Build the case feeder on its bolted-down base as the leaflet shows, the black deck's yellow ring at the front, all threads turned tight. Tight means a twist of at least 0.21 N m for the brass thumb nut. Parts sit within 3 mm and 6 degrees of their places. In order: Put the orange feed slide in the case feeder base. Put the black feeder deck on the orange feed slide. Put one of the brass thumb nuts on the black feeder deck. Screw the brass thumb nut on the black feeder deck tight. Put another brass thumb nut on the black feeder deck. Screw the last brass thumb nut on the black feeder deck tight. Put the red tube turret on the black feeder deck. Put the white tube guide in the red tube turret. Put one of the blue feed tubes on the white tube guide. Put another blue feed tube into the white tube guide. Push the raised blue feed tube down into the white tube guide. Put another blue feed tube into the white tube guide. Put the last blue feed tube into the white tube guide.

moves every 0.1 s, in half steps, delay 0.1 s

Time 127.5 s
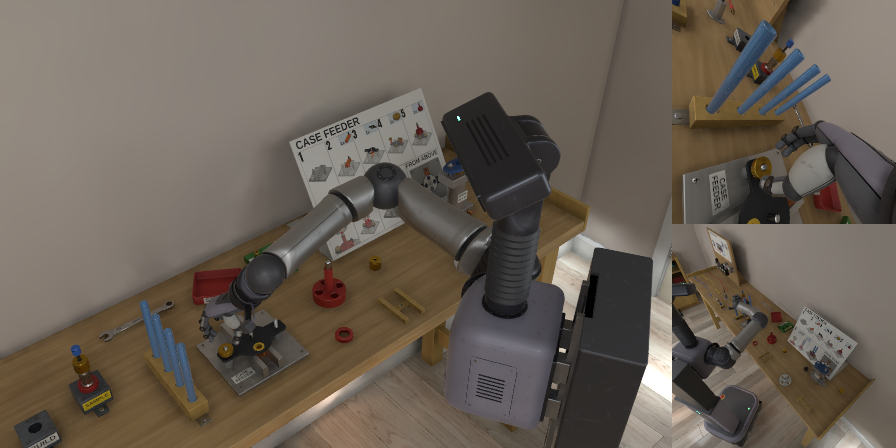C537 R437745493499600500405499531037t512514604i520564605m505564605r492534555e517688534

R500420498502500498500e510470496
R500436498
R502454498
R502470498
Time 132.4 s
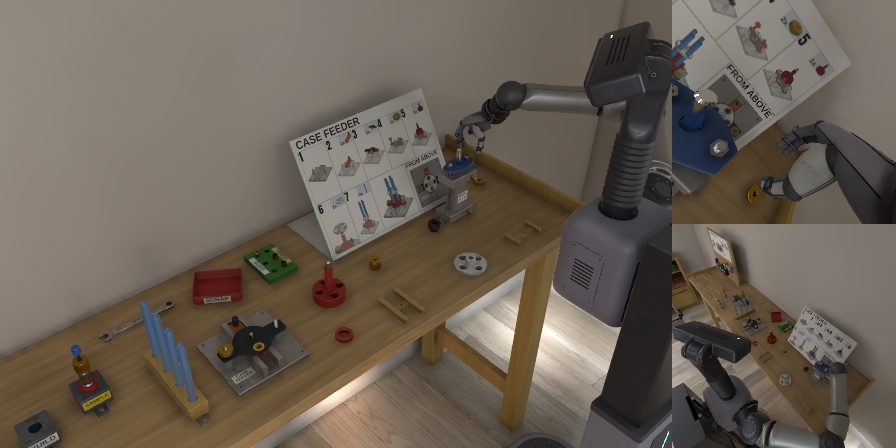C537 R580735645500600500436500577039t512514604i520565605m505565605r492534555e666690605

R548586540
R540572534
R530554524
R522538516502502500500
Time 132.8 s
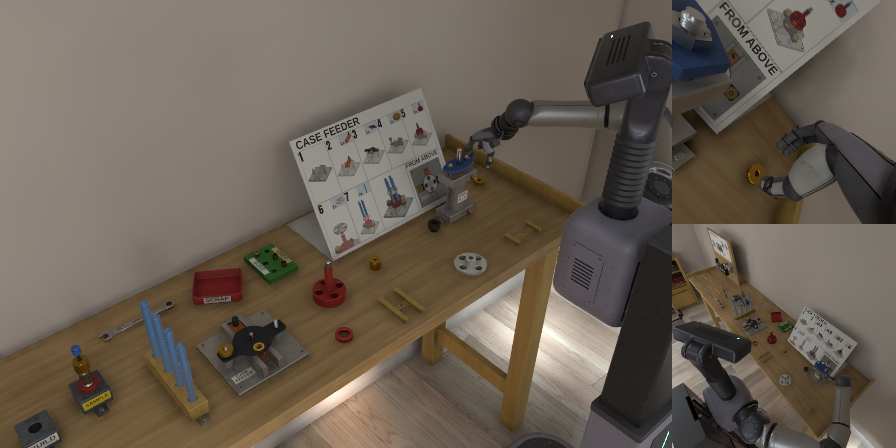C537 R588750653500600500436500577039t512514604i520565605m505565605r492534555e671696605

R512522508
Re504512500
hold
hold
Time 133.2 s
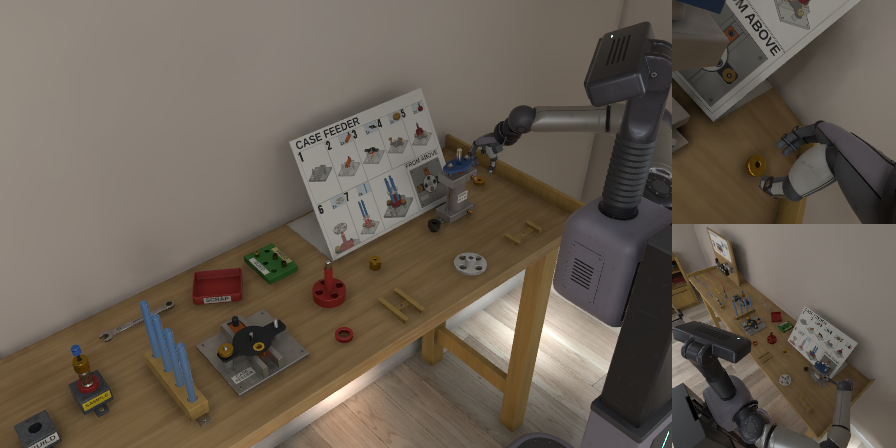C537 R590754654500600500437500578039t512514604i520565605m505565605r492534555e672698604

hold
R496514498
R494530498500498500500
R494544498
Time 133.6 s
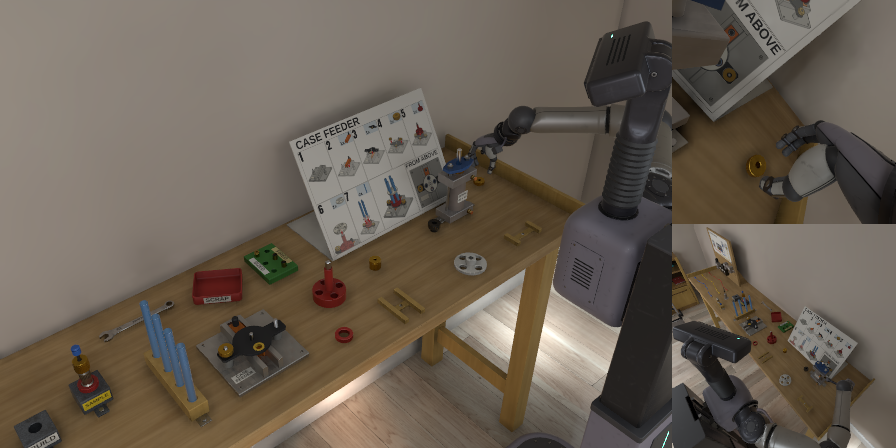C537 R590756654500600500437500578039t512514604i520565605m505565605r492534555e672699605

R494548498
R496542498
R498532498
R498516498500500500500
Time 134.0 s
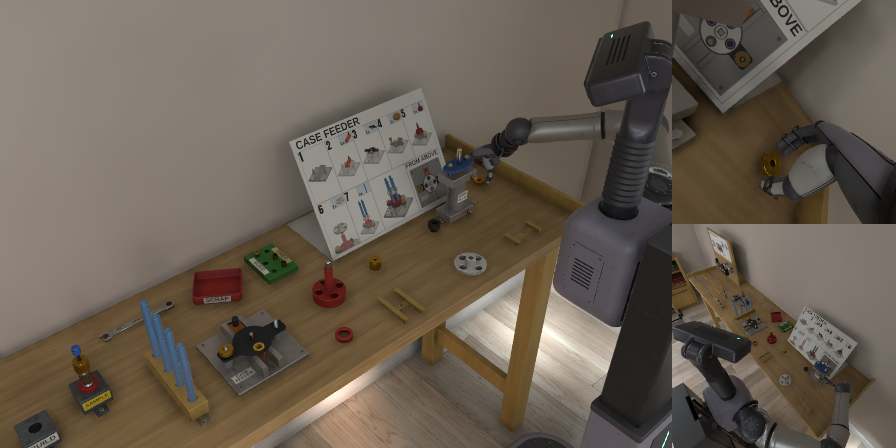C537 R589764654500600500436500577039t512514604i520565605m505565605r492534555e670701605

hold
hold
hold
Rt501504500i500496500m500496500
Rt501505500i500495500m500495500
